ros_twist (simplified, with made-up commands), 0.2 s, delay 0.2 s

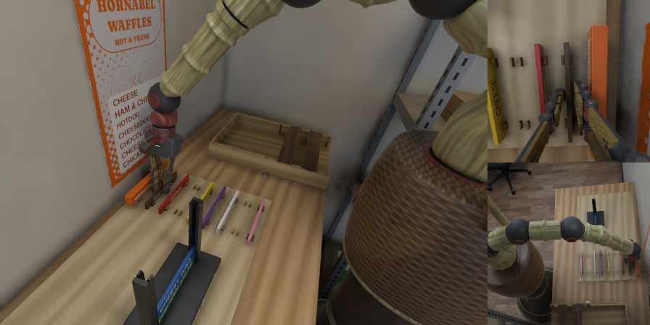R 707 250 24, -3 11 -99, 96 29 0, 19. Camera 210 656 574, 40 -72 -57, -82 -56 13

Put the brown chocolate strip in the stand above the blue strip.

twist: {linear: {x: 0.000, y: 0.000, z: 0.000}, angular: {x: 0.00, y: 0.00, z: 0.00}}
gripper: {position: 0.000}
